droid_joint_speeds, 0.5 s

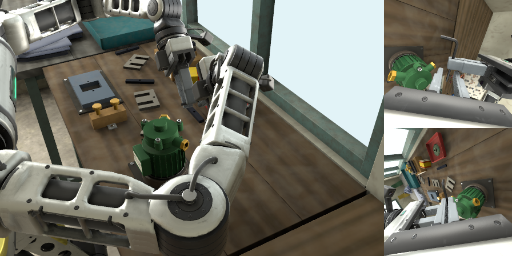R joints 87 36 -79 94 -64 63 52, 460 -2 216, -6 71 -71, 0 -71 -71, 4. L joints 87 40 -79 105 111 -59 -120, 431 6 217, 0 -71 -71, 1 -71 71, 25. Torso joints 373. Base. Camera 214 -665 679, 25 76 -60, 94 -34 -3

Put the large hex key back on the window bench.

[0.00, 0.00, 0.00, 0.00, 0.00, 0.00, 0.00, 1.00, 0.00, 0.00, 0.00, -0.01, 0.00, 0.00, 0.00, 1.00, 0.000, 0.000, 0.000, 0.000]
